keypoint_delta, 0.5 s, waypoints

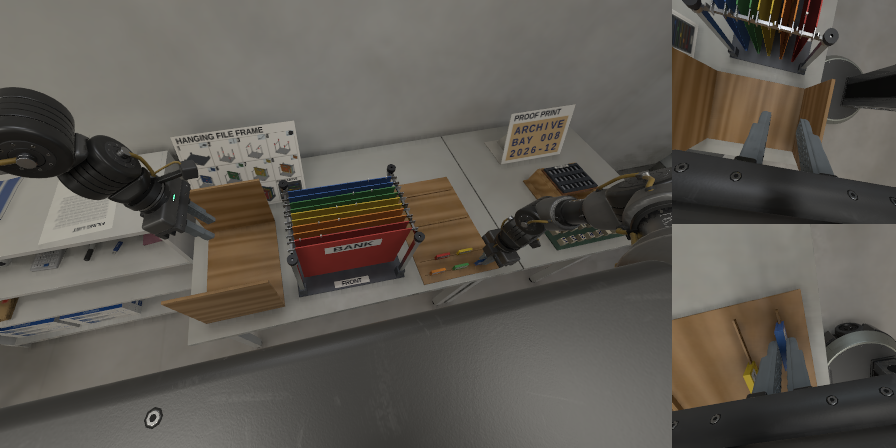R 514 829 352, 0 100 0, 22 0 -98, 8. L -277 482 280, 34 94 6, 19 0 -98, 31. Base. Head -12 59. Camera 857, 0 86 51, 100 0 0

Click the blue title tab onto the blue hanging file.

R485409505502499492499499507 L500500500500500500500500500 B500500500
